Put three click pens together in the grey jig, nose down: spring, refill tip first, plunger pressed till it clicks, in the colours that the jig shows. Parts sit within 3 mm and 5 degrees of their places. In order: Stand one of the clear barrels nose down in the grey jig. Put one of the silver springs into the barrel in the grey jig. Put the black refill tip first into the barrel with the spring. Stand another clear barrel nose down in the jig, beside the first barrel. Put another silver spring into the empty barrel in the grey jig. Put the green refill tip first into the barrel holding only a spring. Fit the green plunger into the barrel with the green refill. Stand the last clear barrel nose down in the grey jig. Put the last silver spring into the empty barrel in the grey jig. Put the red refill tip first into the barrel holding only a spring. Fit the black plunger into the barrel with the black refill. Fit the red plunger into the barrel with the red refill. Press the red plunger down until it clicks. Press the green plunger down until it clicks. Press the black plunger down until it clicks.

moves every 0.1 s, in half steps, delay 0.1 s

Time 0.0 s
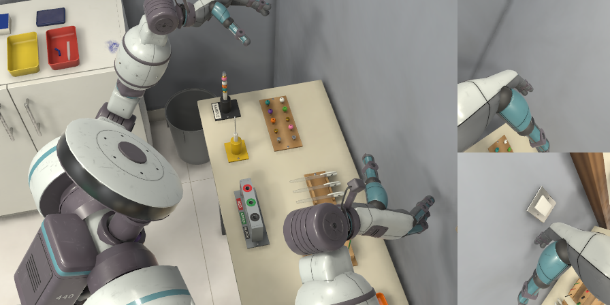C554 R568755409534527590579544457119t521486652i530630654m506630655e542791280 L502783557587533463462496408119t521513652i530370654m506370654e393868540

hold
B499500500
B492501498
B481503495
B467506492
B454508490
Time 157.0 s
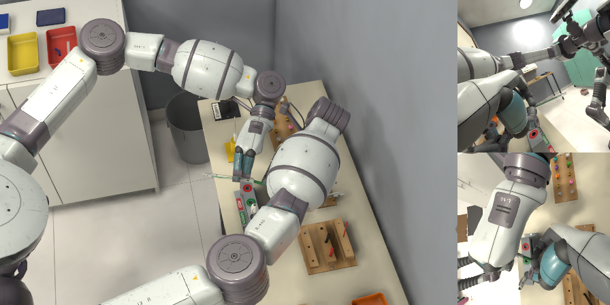C554 R507833459442551437500578562000t524547634i527567636m509556579e490783377 L490831463476581446507557582000t524454633i528434635m508445581e404781534

R500500500503498499500
hold
R500498500504500497500
R500498500504500497500
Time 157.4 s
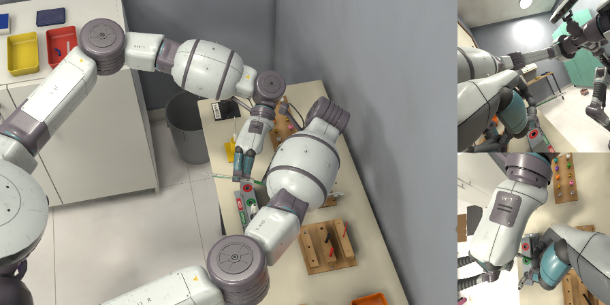C554 R508833459443552437501577564000t524547634i527567636m509556579e491783377 L490831463476581446507557582000t524454633i528434635m508445581e404781534

R500498500506500497500
R500498500506500497500
R500498500506500497500
R498498499506500497500
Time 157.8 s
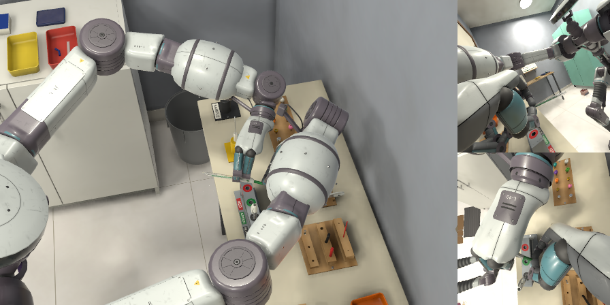C554 R508833460444556439502574567000t524547634i527567636m509556579e492782373 L490831463476581446507557582000t524454633i528435635m508445581e404781534

R500500500506500497500e504486484 Lt501496498i500503499
R500498500506500497500e504488484
R500498500506500497500
R500498500507500495500
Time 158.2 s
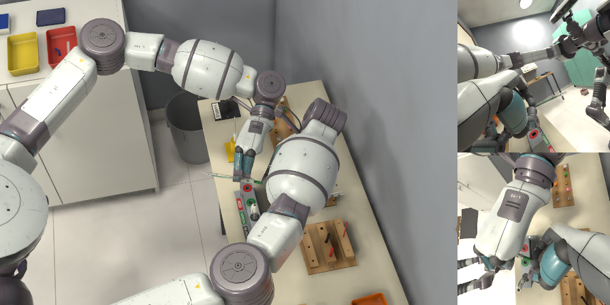C554 R507833460446560442504571570000t524547634i527567636m509556579e493781370 L490831463476581446507557582000t524454633i528435635m508445581e404781534

R500498500
R500498500506500497500
R500500500506500497500
R501498498507500495500
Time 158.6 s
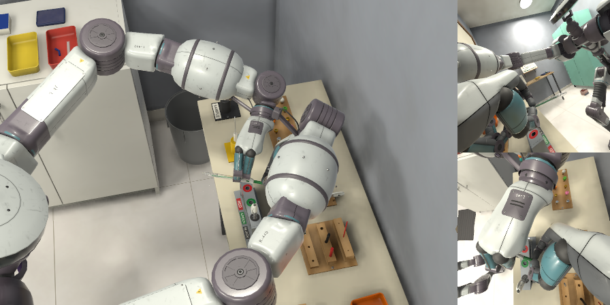C554 R508832460448564444506568573000t524547634i527567636m509556579e494780367 L490831463476581446507557582000t525454633i528435635m508445581e404781534

R500498500506500497500
R500498500506500497500
R499500502505500496500
R500498500505500496500
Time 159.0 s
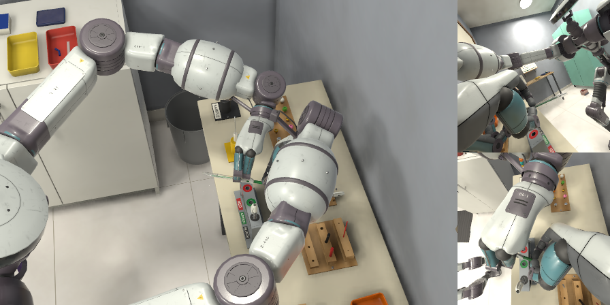C554 R508832460450568447508565576000t524547634i527567636m509556579e495779364 L490831463476581446507557582000t525455634i528435635m508445581e404781534

R500498500504500497500
R500500500504500497500
hold
hold
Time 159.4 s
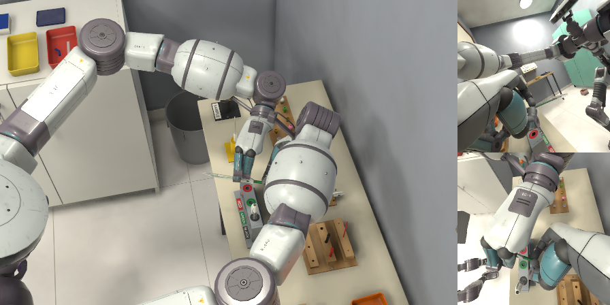C554 R508832460451570448509563577000t524547634i527567636m509556579e495779362 L490831463476581446507557582000t524455634i528435635m508445581e404781534

hold
Lt500496498i501503498
hold
hold
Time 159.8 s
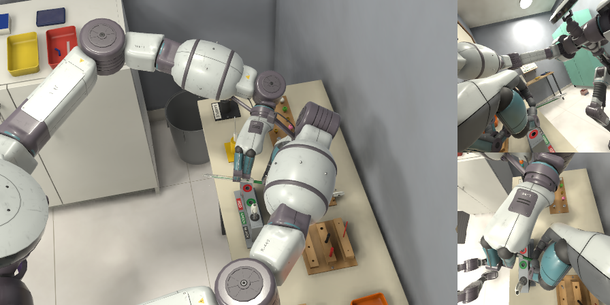C554 R508832460451570448509563577000t524547634i527567636m509556579e495779362 L490831463476581446507557582000t524454633i528435635m508445581e404781534

R497498501506500497500 Li500503499
R496496500515498492500
R494494499519496490500
R492494498517496489500
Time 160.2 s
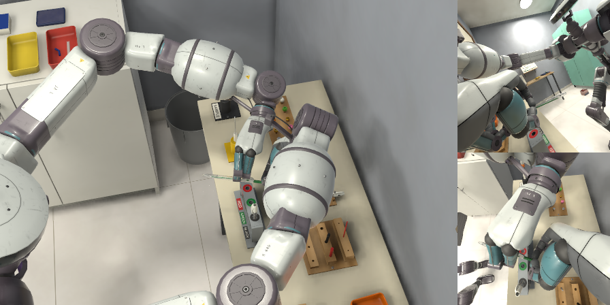C554 R507832460455576454511556582000t524547634i527567636m509556579e496779357 L490831463476581446507557582000t524454633i528435635m508445581e404781534

R490496502515498492500
R490498502514500496500
R490502502510500498500e503498477
R491500500509502500500
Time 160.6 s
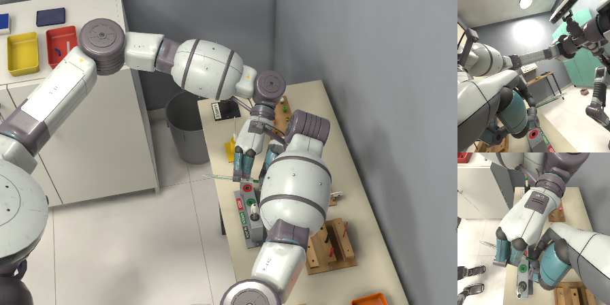C554 R505832461459582460512548587000t524547634i527567636m509556579e498779351 L490831463476581446507557582000t524454633i528435635m508445581e404781534

R494498499505508498500
R498500495502512496500 L500502500
R498498495498516495500
R499498493498516495500
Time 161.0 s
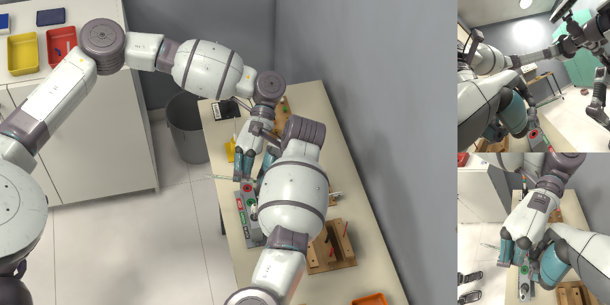C554 R505832460458584465520546587000t524547634i527567636m509556579e498777346 L490831463476581446507557582000t524454633i528435635m508445581e404781534

R503498495500512496500
R505498496499506497500
R508500498498504499500
R507500499
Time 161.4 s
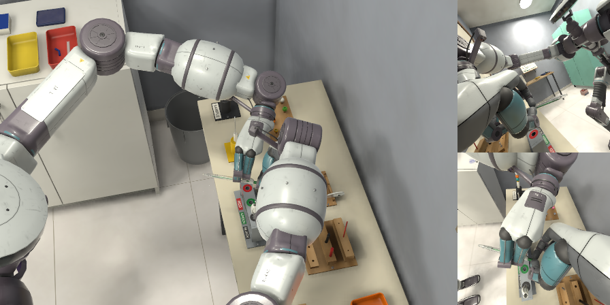C554 R505831460458585467526546585000t524547634i527567636m509556579e498776345 L490831463476581446507557582000t524454633i528435635m508445581e404781534

R504500500500502500500
hold
hold
R504500500500494500500
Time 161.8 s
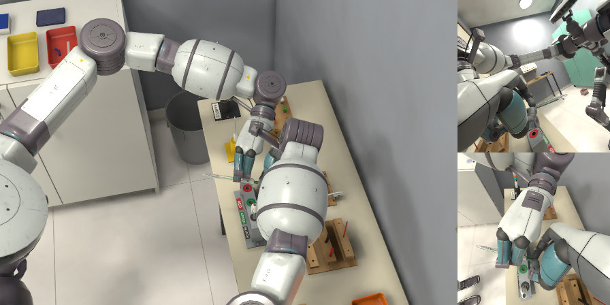C554 R506831460458585467527546585000t524547634i527567636m509556579e498776344 L490831463476581446507557582000t524454633i528435635m508445581e404781534

R508500502499486502500
R510500503501482503500
R507498504503482504500t500505497 L500498500499498502500
R503494495505484512500 L497488489499494511500
